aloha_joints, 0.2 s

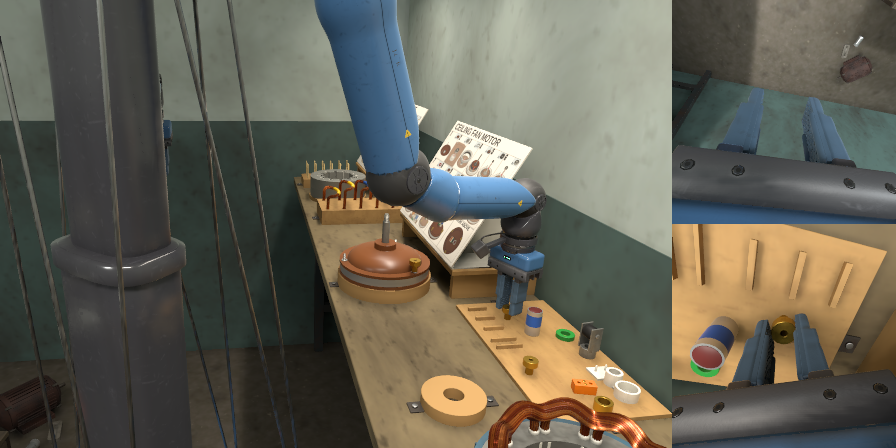R joints 26 13 70 0 -82 1, 480 -401 31, 0 0 -100, 46 89 0, 23. L joints 45 -7 125 1 -103 -2, 347 458 217, 19 18 -97, -67 74 1, 40. Torso joints 845. Base. Camera -520 -591 515, 81 49 -32, 52 -85 2
[0.777, -0.121, 2.189, 0.015, -1.798, -0.031, 0.42, 0.451, 0.220, 1.230, 0.008, -1.437, 0.025, 0.25, 0.845, 0.000, 0.000, 0.000]

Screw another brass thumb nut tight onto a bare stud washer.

[0.779, -0.121, 2.189, 0.016, -1.797, -0.032, 0.42, 0.451, 0.205, 1.296, 0.008, -1.487, 0.025, 0.16, 0.845, 0.000, 0.000, 0.000]
